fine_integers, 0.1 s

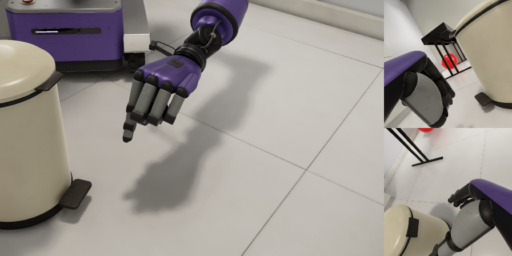R 761 -344 340, 31 83 -47, 74 -52 -42, 168, tips 26 -19 216, 37 182 218, 7 183 219, -22 184 213, -49 181 180. L 885 182 170, 47 -46 -75, -67 36 -64, 0, tips 36 -77 140, 30 -84 218, 11 -77 130, -17 -70 116, -39 -68 105. Camera 1714 159 803, -79 17 -59, 17 98 5
76147,-34440,34011,-20398,-7578,-8642,16800,2624,-1852,21619,3683,18234,21831,698,18310,21929,-2189,18380,21281,-4909,18072,18003,88507,18211,16974,-13374,24169,-9913,0,3643,-7725,14028,3007,-8367,21794,1053,-7660,13024,-1742,-7040,11580,-3878,-6783,10486

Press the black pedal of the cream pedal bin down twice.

done
